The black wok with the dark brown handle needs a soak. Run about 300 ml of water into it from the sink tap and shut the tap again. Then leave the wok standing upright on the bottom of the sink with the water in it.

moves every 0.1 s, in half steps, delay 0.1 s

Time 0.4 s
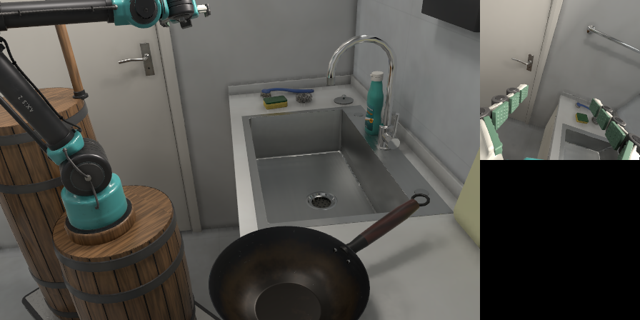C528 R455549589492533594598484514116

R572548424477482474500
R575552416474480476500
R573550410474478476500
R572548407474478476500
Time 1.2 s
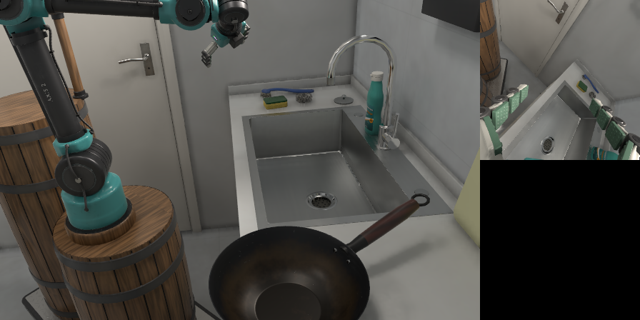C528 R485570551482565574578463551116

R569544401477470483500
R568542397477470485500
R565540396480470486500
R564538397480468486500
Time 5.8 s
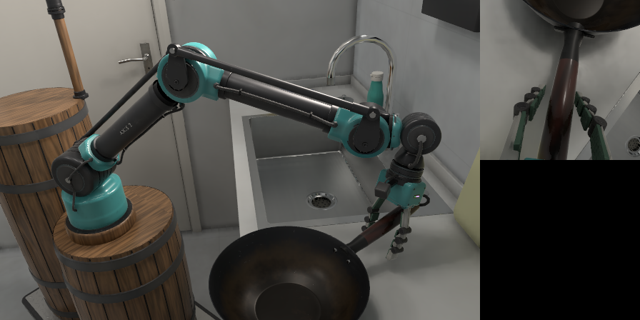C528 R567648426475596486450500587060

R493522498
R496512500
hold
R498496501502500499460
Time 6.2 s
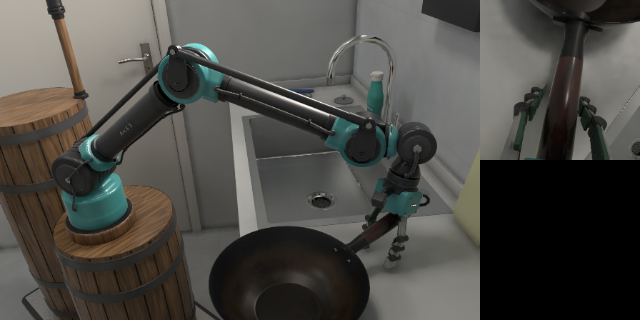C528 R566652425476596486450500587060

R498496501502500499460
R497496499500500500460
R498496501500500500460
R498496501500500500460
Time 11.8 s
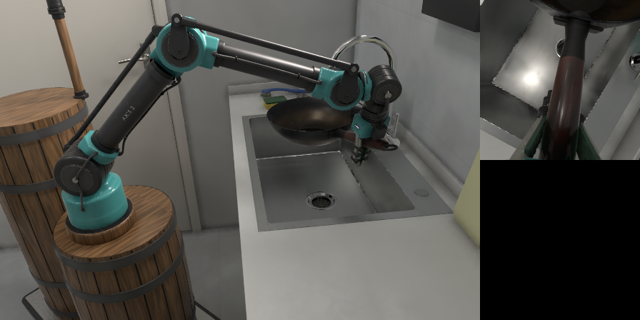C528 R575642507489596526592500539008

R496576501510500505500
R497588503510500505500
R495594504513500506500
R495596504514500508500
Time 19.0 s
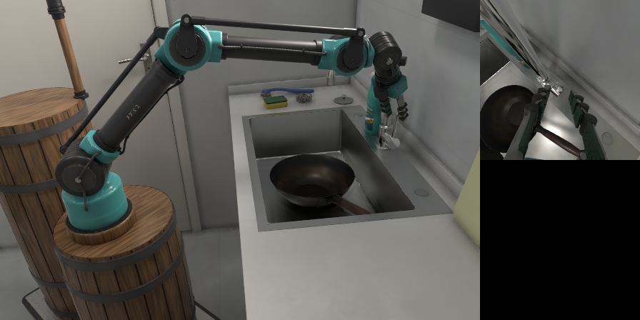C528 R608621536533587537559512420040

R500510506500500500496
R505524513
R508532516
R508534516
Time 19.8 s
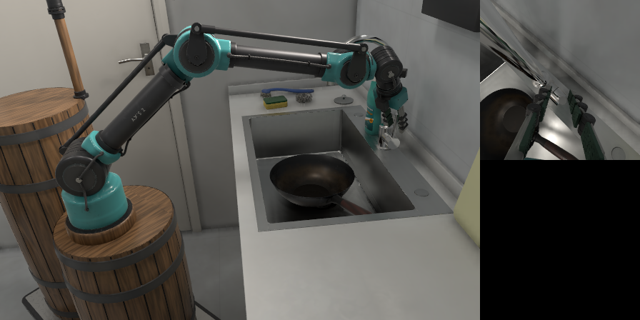C528 R611631541533587537559512420036

hold
R496496501499500498471
hold
R498496501500500500500
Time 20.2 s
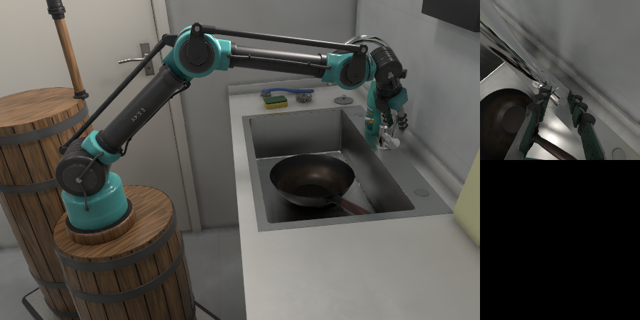C528 R611631541534587537559512420036

hold
R497496499
hold
hold
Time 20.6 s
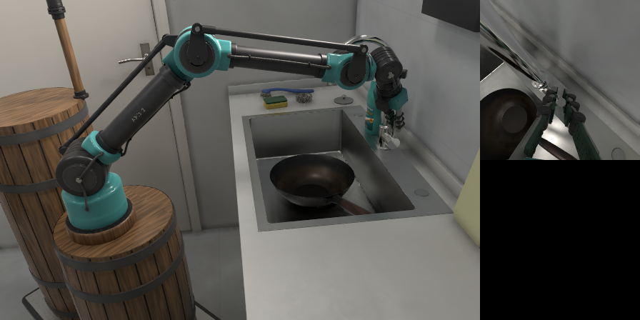C528 R611631541533587537559512420011

hold
hold
hold
R492496501501500491500
R485496501501500480500
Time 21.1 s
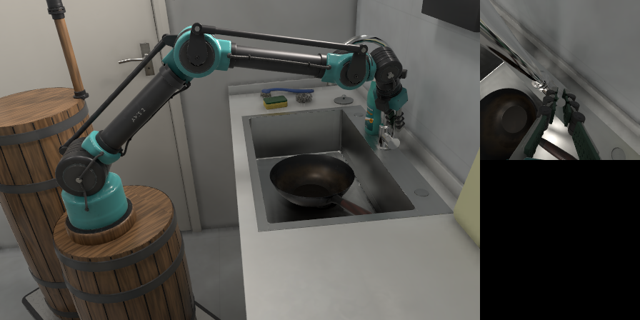C528 R611631541534586537559511420011

R481496501503500473500
R479496501502500471500
R478498500502500471500
R477500500501500470500
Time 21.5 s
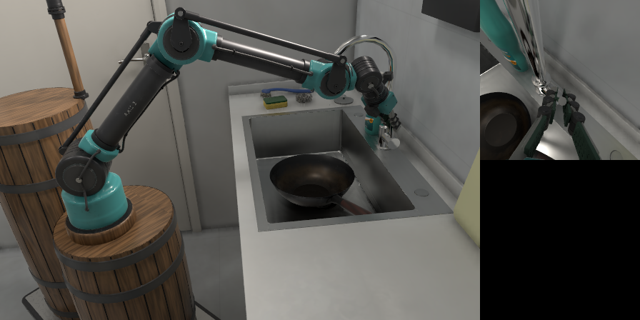C528 R608632540551577538560500420011

R477500502501498470500
R479500501502498471500
R481500501503500475500
R481500501502500478500
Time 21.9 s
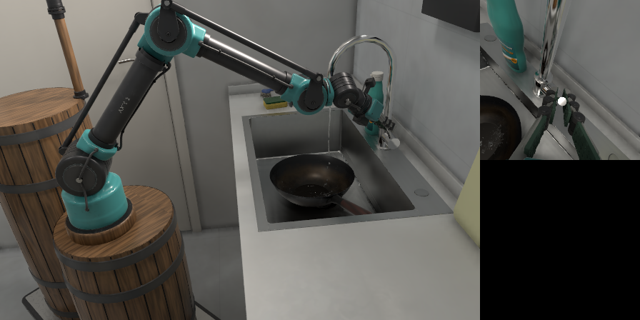C528 R605632540567563539558487420011

hold
hold
hold
hold
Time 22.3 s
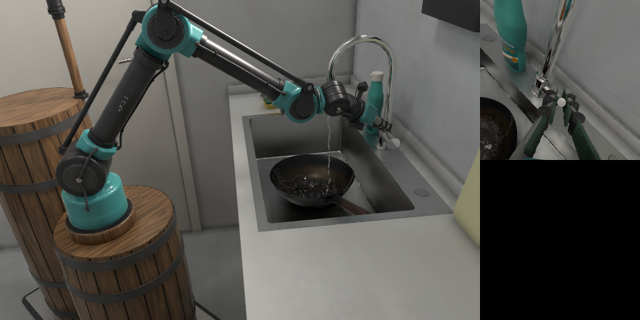C528 R604633540572558539557483420011

hold
hold
hold
hold
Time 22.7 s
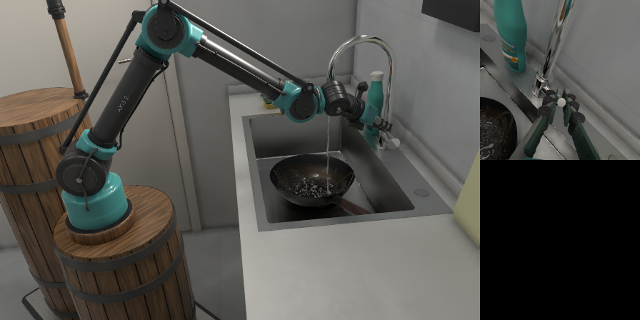C528 R604633540572558539557483420011

hold
hold
hold
hold
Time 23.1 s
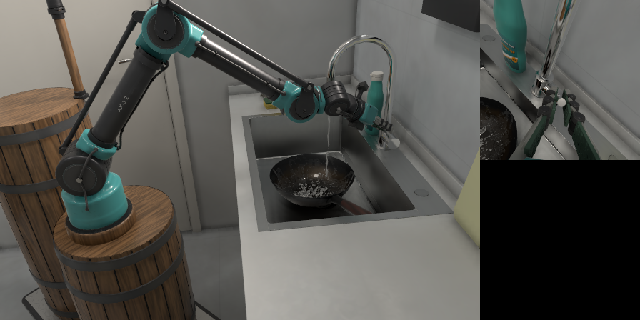C528 R604633540572558539557483420011

hold
hold
hold
hold
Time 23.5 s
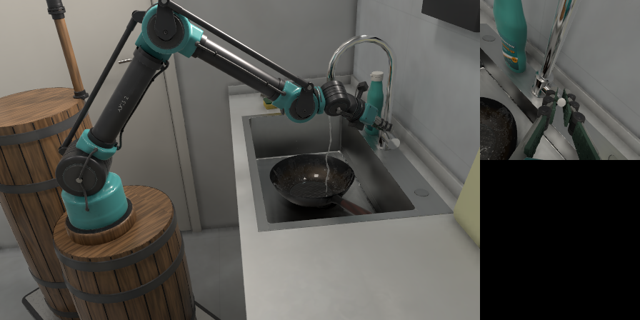C528 R604633540572558539557483420011

hold
hold
hold
hold
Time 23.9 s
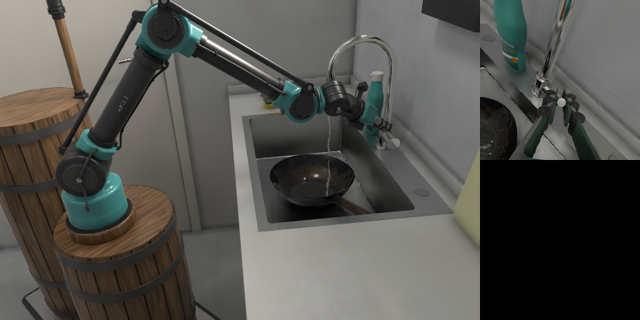C528 R604633540572558539557483420011

hold
hold
hold
hold
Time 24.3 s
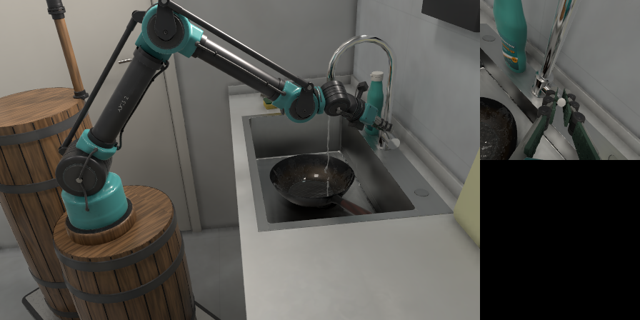C528 R604633540572558539557483420011

hold
hold
hold
hold
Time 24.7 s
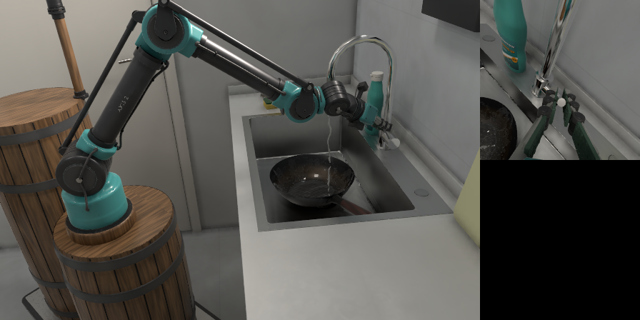C528 R604633540572558539557483420011

hold
hold
hold
hold
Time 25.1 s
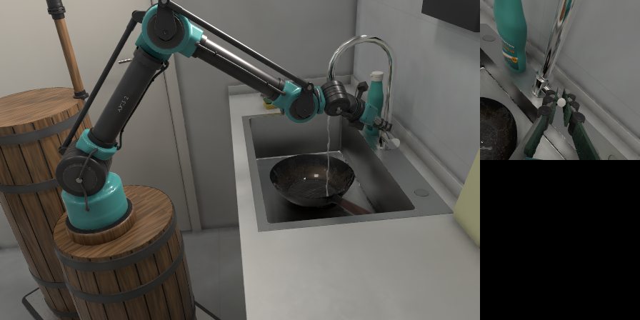C528 R604633540572558539557483420011

hold
hold
hold
hold
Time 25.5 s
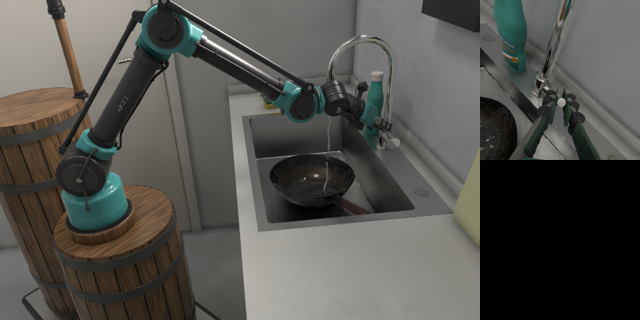C528 R604633540572558539557483420011

hold
hold
hold
hold
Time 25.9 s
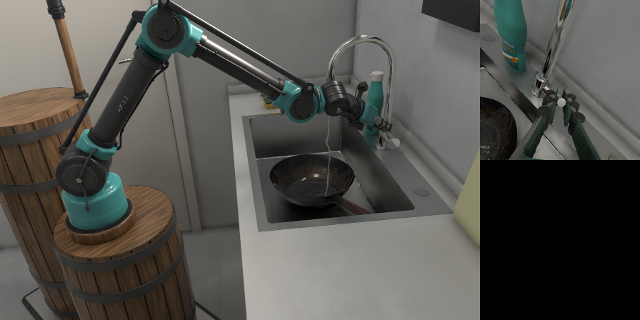C528 R604633540572558539557483420011

hold
hold
hold
hold
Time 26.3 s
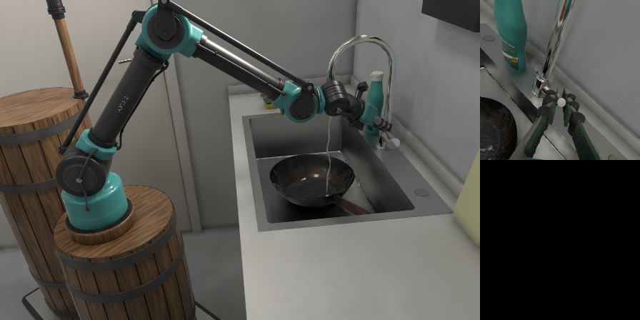C528 R604633540572558539557483420011

hold
hold
hold
hold
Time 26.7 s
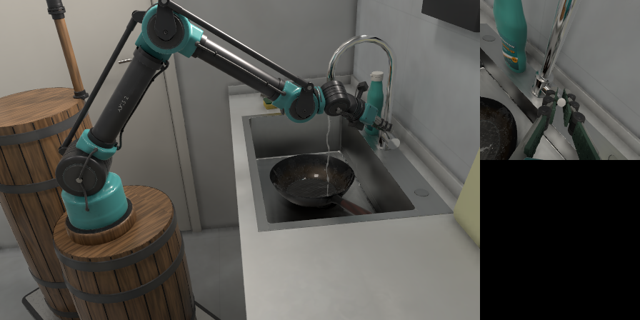C528 R604633540572558539557483420011

hold
hold
hold
hold
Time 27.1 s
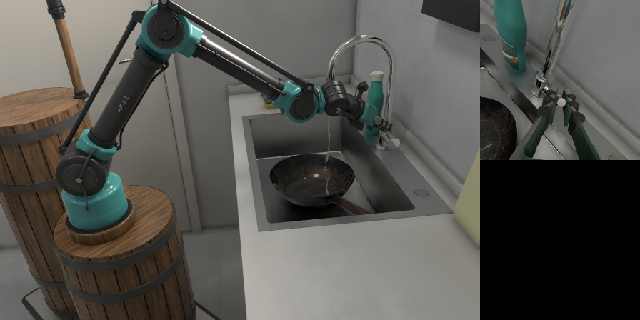C528 R604633540572558539557483420011

hold
hold
hold
hold
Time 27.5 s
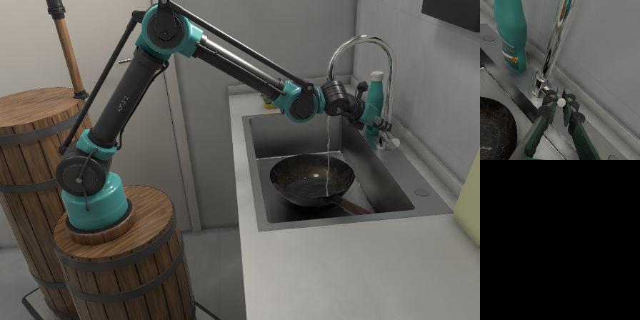C528 R604633540572558539557483420011

hold
hold
hold
hold
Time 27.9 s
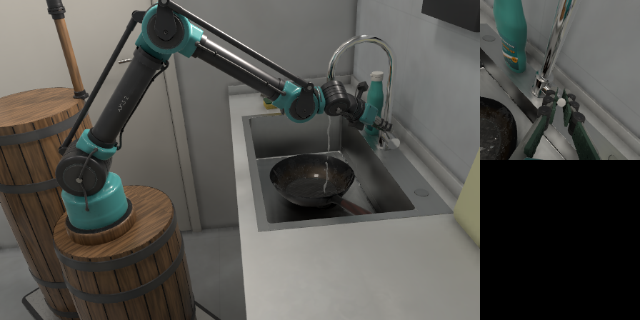C528 R604633540572558539557483420011

hold
hold
hold
hold
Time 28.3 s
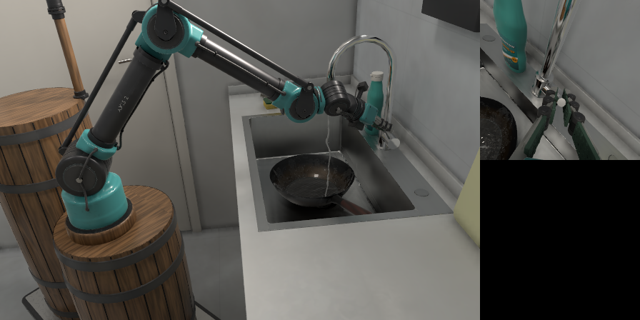C528 R604633540572558539557483420011

hold
hold
hold
hold
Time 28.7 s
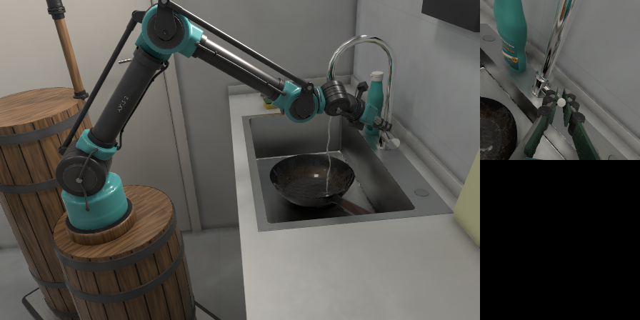C528 R604633540572558539557483420011

hold
R499492503501500508500
R505490502501500519500
R510490503499500526500
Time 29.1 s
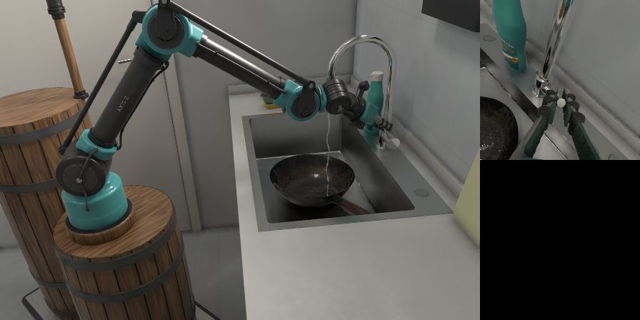C528 R604633540569561539558485420011

R512490504501498530500
R514490503501498530500
R516492503501500532500
R516492503501500532500
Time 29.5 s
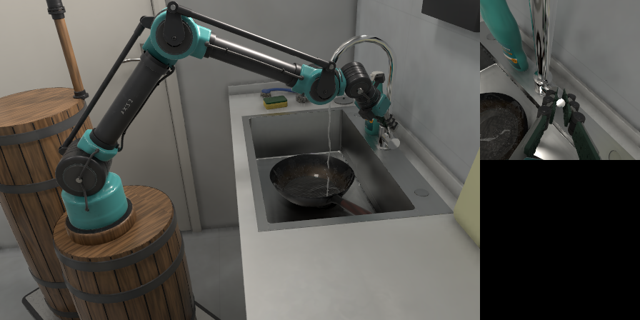C528 R607632540554576537560497420011

R514494503501500530500
R511496502501500525500
R511496502501500521500
R510496503503500518500
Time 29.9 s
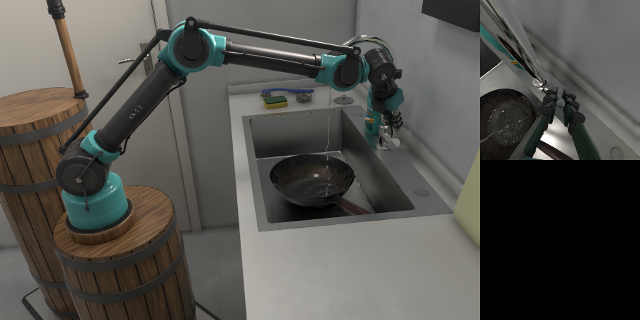C528 R611631541536586536559509420011

R507496502501500515500
R503496501503500507500
R501496502503500503500
hold
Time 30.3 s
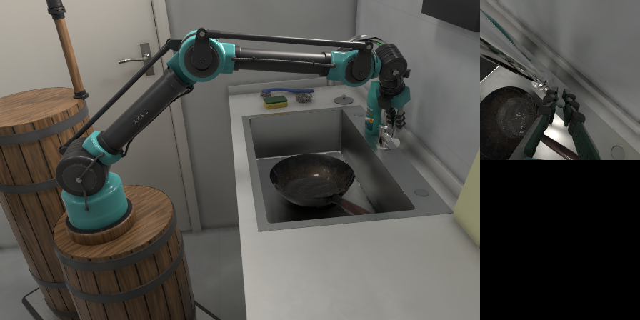C528 R612631541529589536558513420011

hold
R503496501503500507500
R505498502504500509500
R505498502504500509500
